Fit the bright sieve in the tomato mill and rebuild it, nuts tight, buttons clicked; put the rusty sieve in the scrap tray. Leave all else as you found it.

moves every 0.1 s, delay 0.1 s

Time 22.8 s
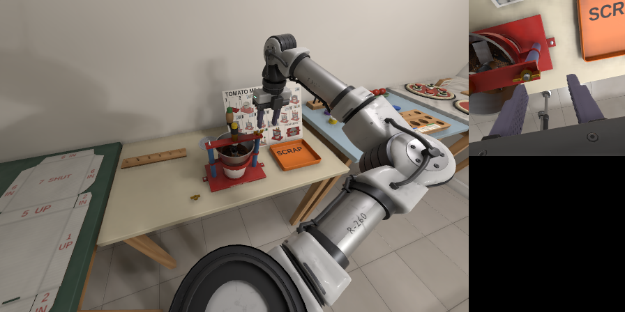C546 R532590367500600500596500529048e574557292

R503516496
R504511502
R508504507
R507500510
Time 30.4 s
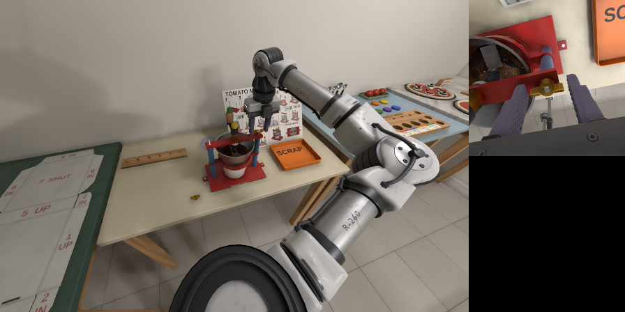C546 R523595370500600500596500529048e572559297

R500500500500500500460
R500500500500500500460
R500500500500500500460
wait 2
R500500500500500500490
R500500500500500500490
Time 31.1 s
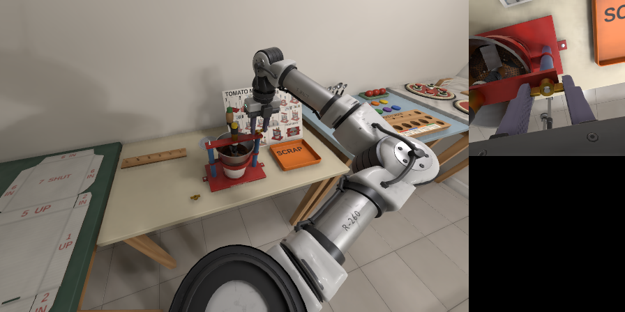C546 R523595370500600500596500529037e572559297

R500500500500500500490
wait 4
R500491500
R501483499
R506483494500501500500
R513492488500502500500
R521507482500503500500
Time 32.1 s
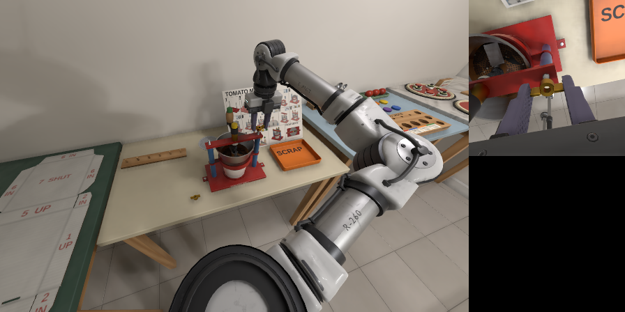C546 R526590367500600501596500528037e573557294

R525521479500505500500
R527535479499506500500
R526543481499506500500e520520471
R525547483500506500500
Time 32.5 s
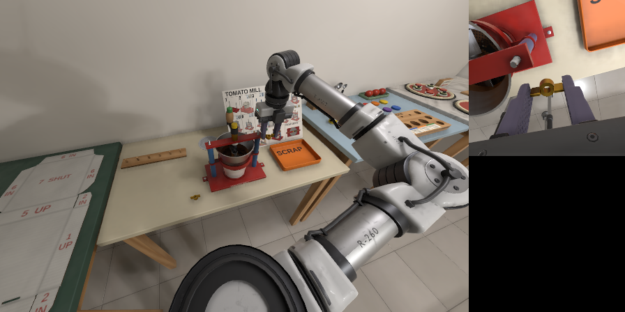C546 R536602359500600500598500521037e580564283

R525548484500506500500
R525549487500505500500
R524550490500504500500
R523549494500503500500
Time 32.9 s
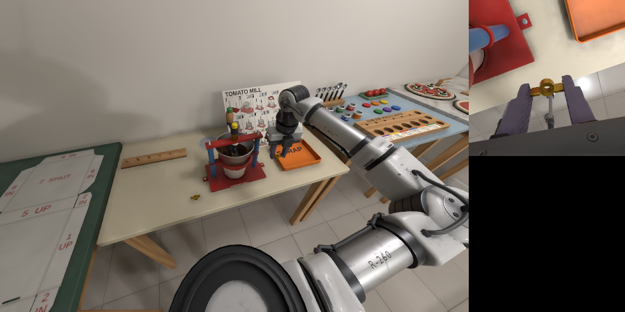C546 R545619354500600500599500514037e586574273

R521547496500503500500
R516540498
R512530499
R506516500
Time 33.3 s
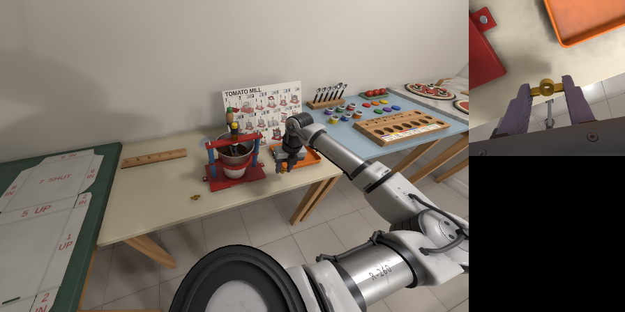C546 R552637353500600500599500511037e588582269

hold
R500500500
hold
hold
R500507500500499500500
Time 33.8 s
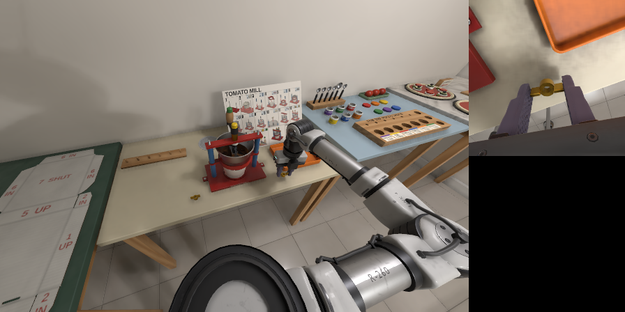C546 R553640353500600500599500511037e588583269

R500514500500498500500
R500516500
R500511500500500500511
R500506500500500500500
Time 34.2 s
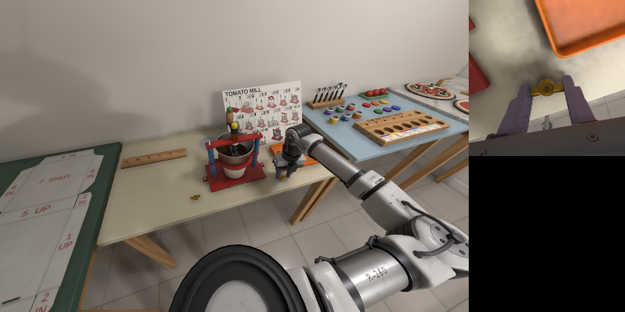C546 R553645353500600500599500513037e588585269

hold
hold
hold
hold
R500487500
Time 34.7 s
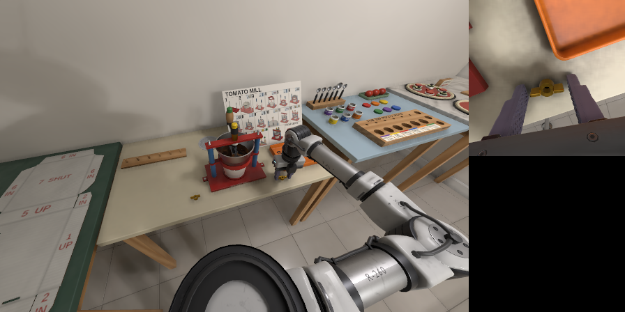C546 R553645353500600500599500513048e588585269

R498473500
R490458500
R481452500500499500500
R474449500500498500500
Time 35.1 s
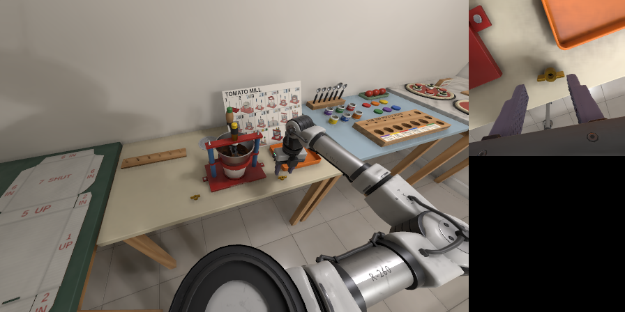C546 R550631353500600500599500513048e587578270

R470450500500497500497
R467451501500497500497
R466452501499497500500
R466452501499497500500
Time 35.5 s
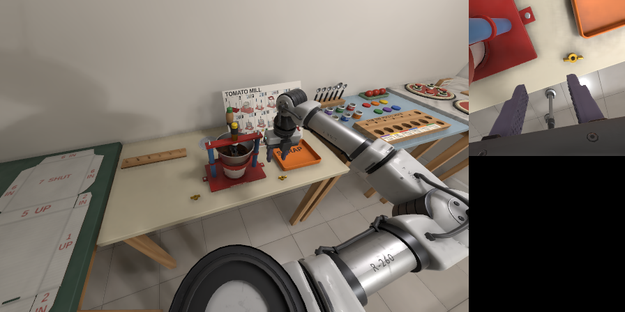C546 R537611353500600500599500517047e584567277

R466452501500496501500
R466453501500496501500
R465454501500496500500
R463455503500496500500
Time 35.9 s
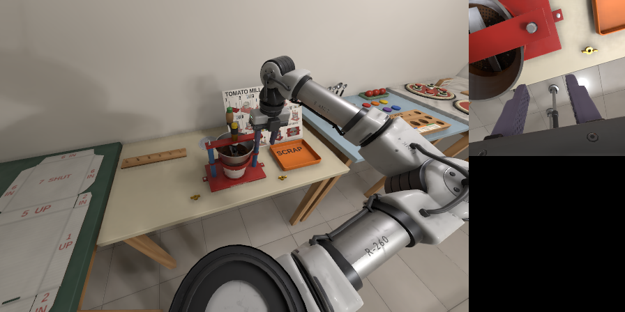C546 R523591354500600500597500522045e577556285

R462457506500496500500
R461466511500496500500
R461477516500496500500
R467492519
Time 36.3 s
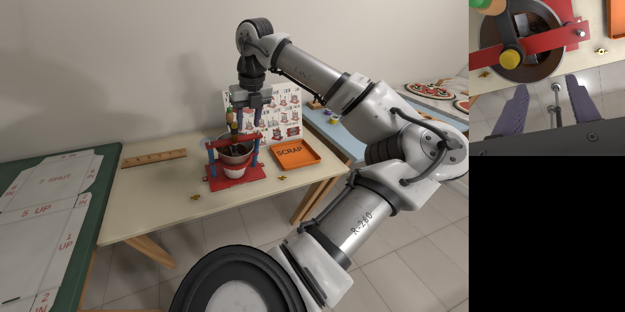C546 R506577359500600500596500529045e567547296

R475502518
R486505512
hold
hold
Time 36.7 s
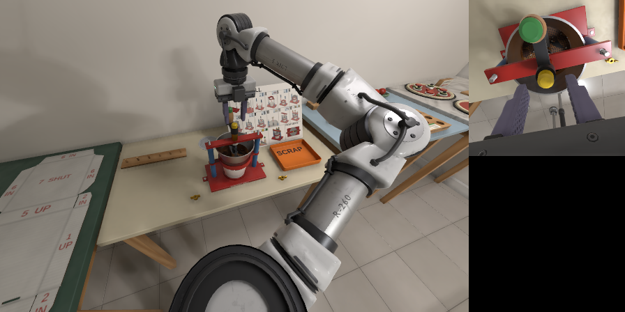C546 R501578363500600500596500529045e562547302

hold
hold
R500511500500499501500
R499520500500498501500
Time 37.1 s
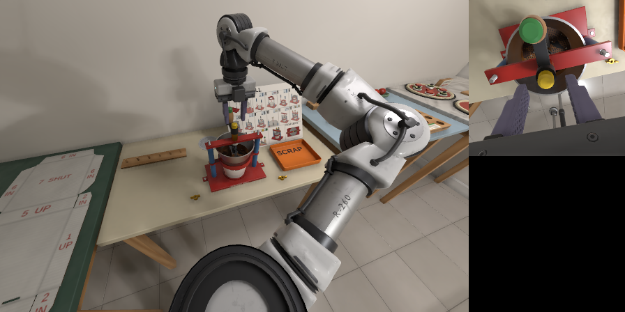C546 R501579363499600500596500529045e562548302

R500524501
R500520501
R500516500
R500513500
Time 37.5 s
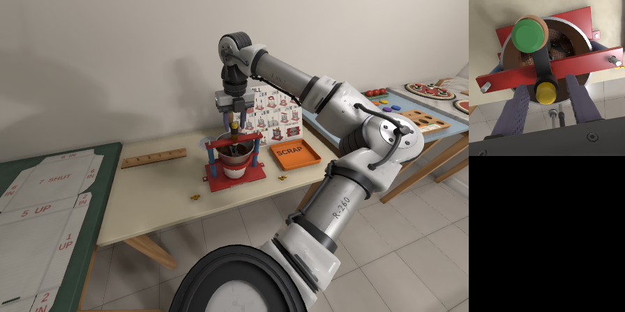C546 R501587363499600500595501530045e564552303

R500508499
hold
hold
R500499500500500500460
R500500500500500500460
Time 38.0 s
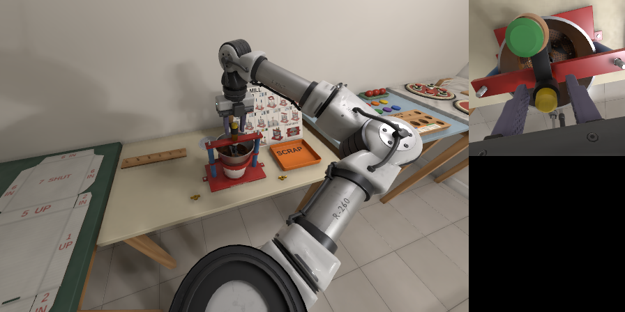C546 R501589363499600500595501530045e565553302

R500500500500500500460
hold
hold
R500500500500500500469
hold
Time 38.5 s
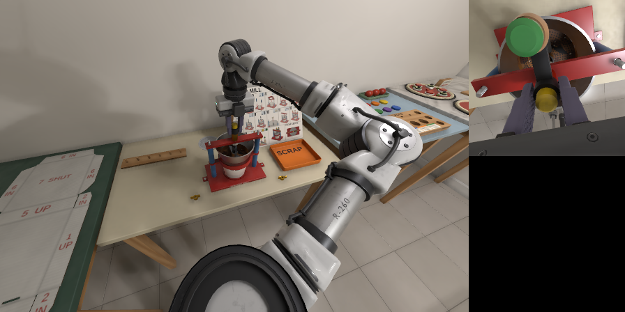C546 R501589363499600500595501530028e565553302

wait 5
R500494500
R500488500
R500483500
R500479500
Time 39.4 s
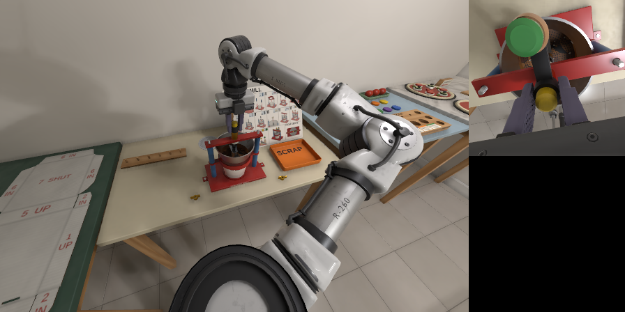C546 R501585363499600500595501530028e564551302

R500474500
R500471500
R499470500
R499471501
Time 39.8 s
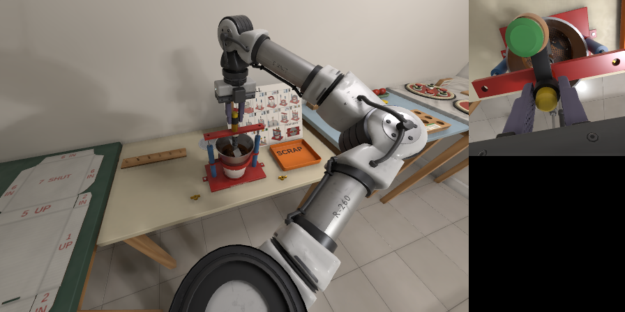C546 R501576363499600500595501530028e561547302

R496477503
R493483506
R485487513
R477489518
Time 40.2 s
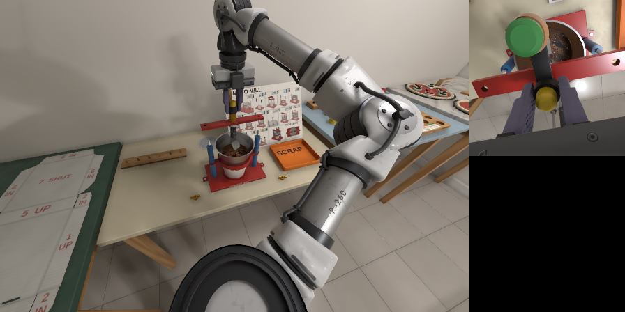C546 R498568365499600500595501530028e556543305

R466490520e468490520
R458491520e463490521
R453493516501500500500e461492521
R452498511e464496519
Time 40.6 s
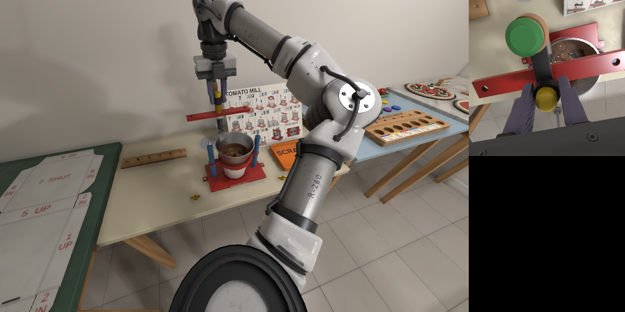C546 R482565373499600500595501530028e542540314

R455507504e472501515
R459516499501500501500e481505512
R464528494e489510510
R466536490
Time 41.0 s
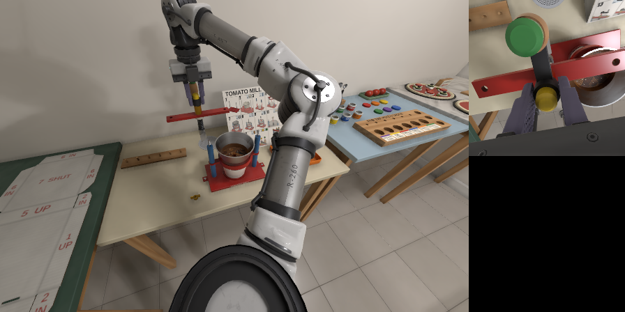C546 R465572374499600501595501530028e533541320

R469543487
R473546486
R476548486
R478547487
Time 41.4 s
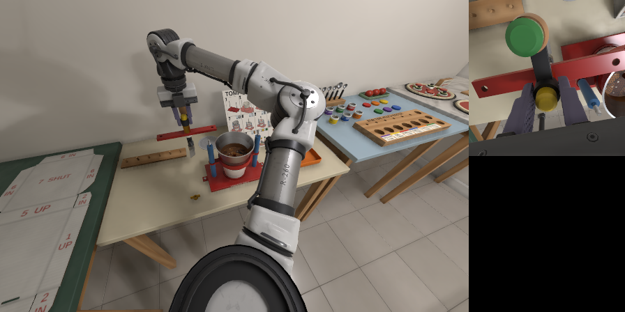C546 R454590369499600501595501530028e531548324

R481542488
R484536489
R487528491
R490521493
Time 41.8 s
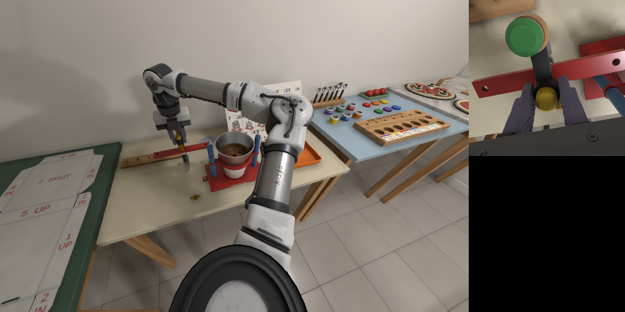C546 R447606364499600501595501530028e530555327

R495511496
R499502499501500500500
hold
hold
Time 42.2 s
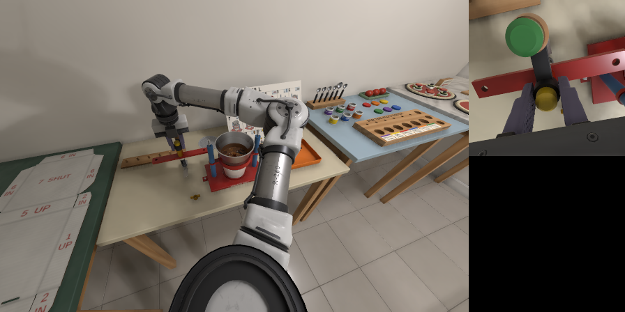C546 R445610364499600502595501530028e529556328

hold
R500504499501500501500
R500509499502500501500
R500511499502500501500
R501508500
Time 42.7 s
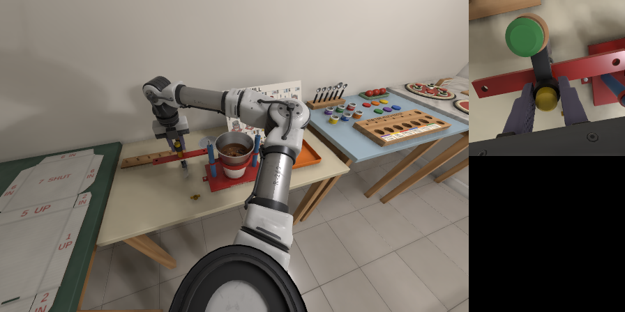C546 R445612363498600503595501530028e530557328

R501506500
R500506500500500500516
hold
hold
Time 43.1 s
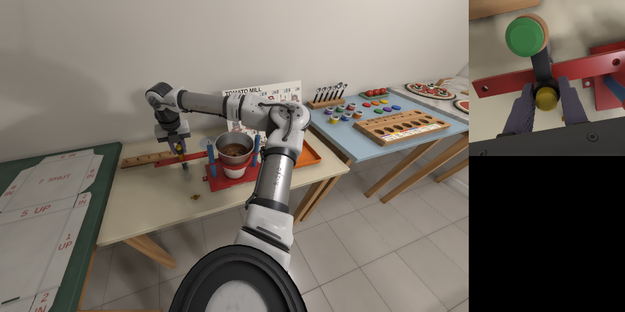C546 R445615363498600504595501530028e531559328

hold
hold
hold
hold
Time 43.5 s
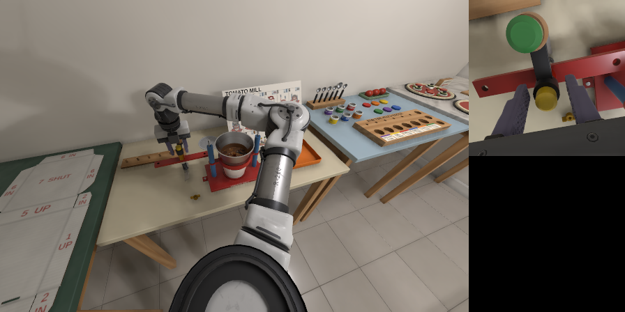C546 R445615363498600504595501530044e531559328

hold
R501490500
R501480499
R502472499
R504473499500500500496
R514479501500503502500
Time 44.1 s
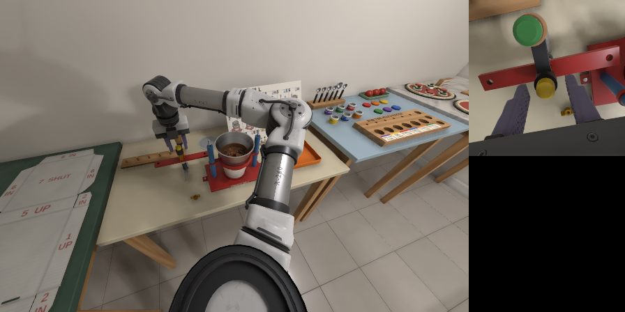C546 R446606363498600504595501530044e531554327

R526486502500507504491e526493487
R539489503499512506500
R546489503499515507496
R549490503499517508500
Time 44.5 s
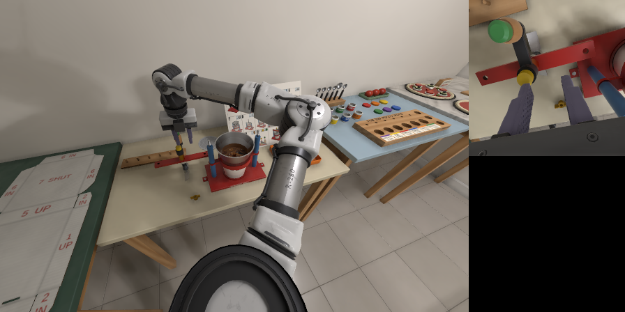C546 R457601364492600504598507519031e545553320

R549491502499517508496
R548492499499517508500
R549494496499517507500
R551495493499517507500
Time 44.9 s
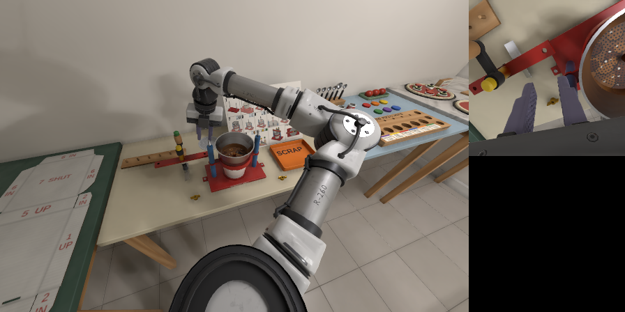C546 R477598364482598506598518495027e562556307

R552497491499516508500
R552498489499515507500
R552500488499514506500
R551502488499512505500e527511456
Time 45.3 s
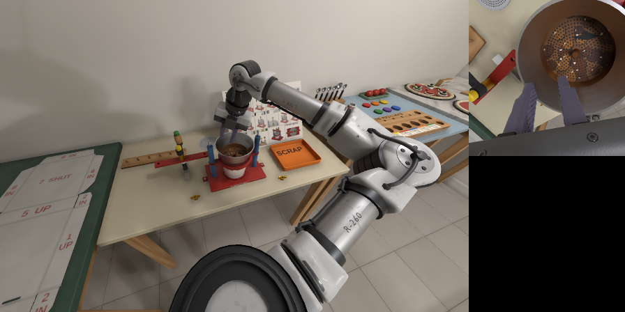C546 R501597359473596511591529472027e577562289

R549504489499509504500
R541505491499505503500
R531505493
R517504496
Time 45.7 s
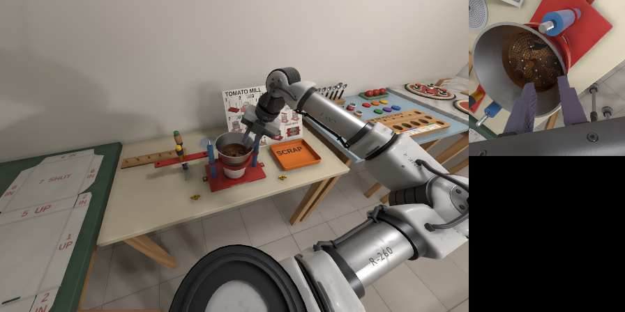C546 R516598356470594513587533464027e584566276

R506502499500500499500
hold
hold
hold
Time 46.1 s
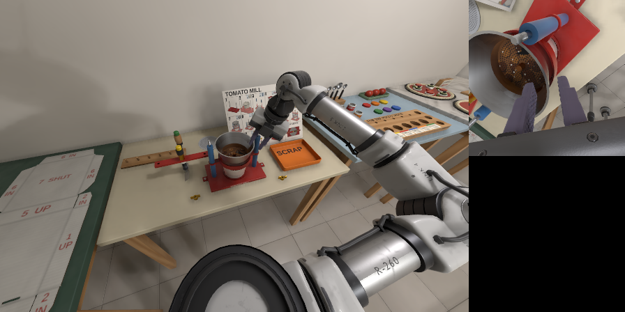C546 R519599355470595513587532464027e585567275

R497509501
R494518502
R493522502
R494519502
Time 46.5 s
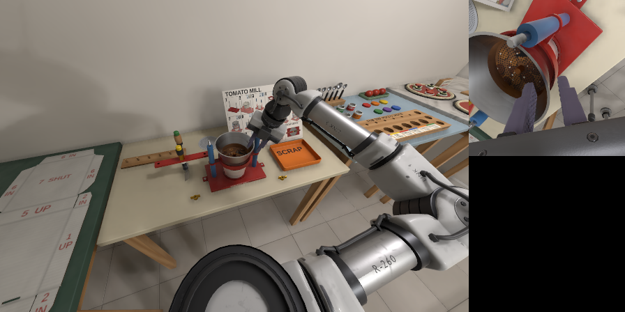C546 R517604356470595512587532463027e585569276

R495514502
R496511502
R498506501
hold
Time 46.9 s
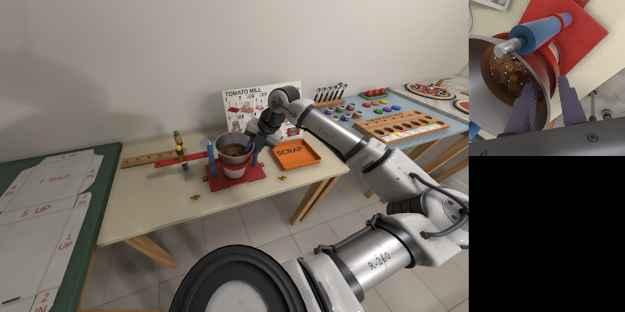C546 R516609356470595512587532463027e585571277

hold
R500500500500500500473
hold
hold
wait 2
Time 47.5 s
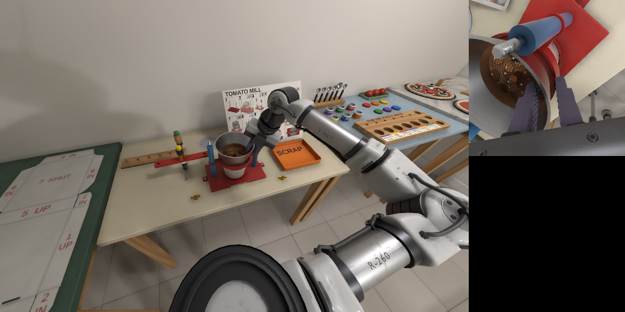C546 R516609356470595513587532463007e585571277

hold
hold
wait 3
R500494500
R500487500
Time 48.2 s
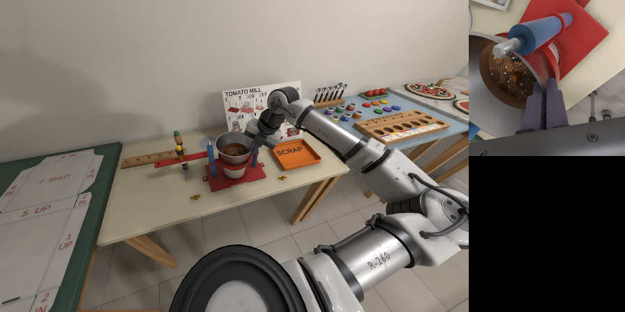C546 R516608356471595512587532463003e584571277

R500479500
R500475499
R501477495
R502483488
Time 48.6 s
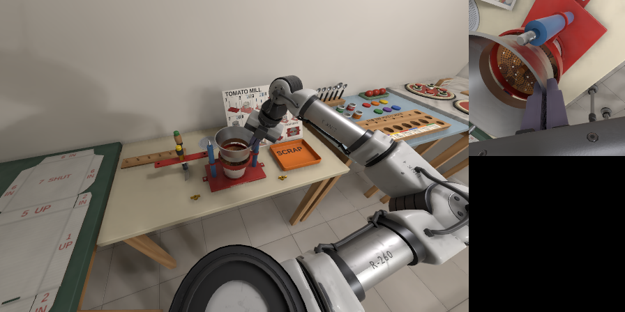C546 R516599355471595512588532463003e584567277

R502492475
R499498464e509500471
R491503454e509502468
R482506451e507501471
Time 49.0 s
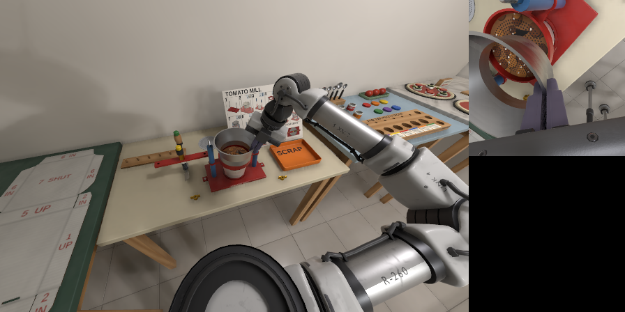C546 R515598343471595513587532463003e587566267

R471510454e504500481
R463513461
R455517469
R452520477
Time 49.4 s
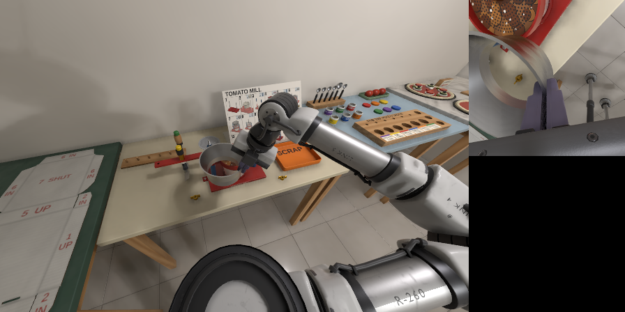C546 R501603327471595513588532463003e587565264

R449522484
R449524490
R449524494
R449525497
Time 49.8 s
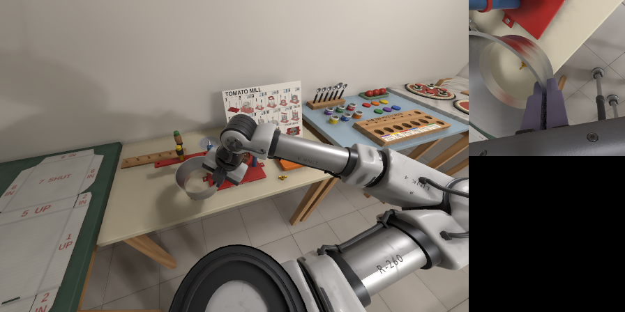C546 R478614322471595512588531463003e581560280

R448525498
R449526500
R451525501
R454523501
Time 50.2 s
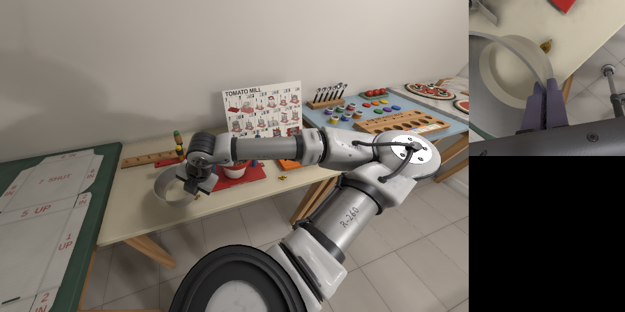C546 R458625322471595512588531463003e566556302

R462519501
R471514502
R484507502500500501500
hold
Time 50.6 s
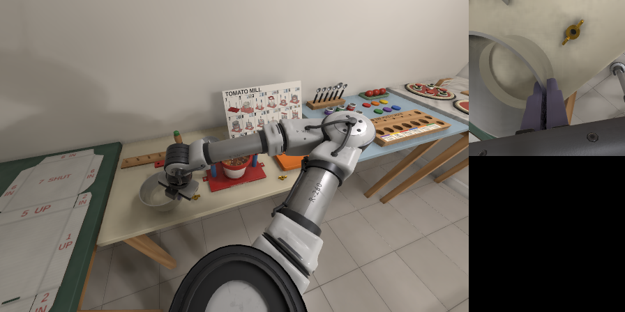C546 R448630322471595512588531463003e554557314

hold
R500499500
hold
R499502499
R499507498501499501500
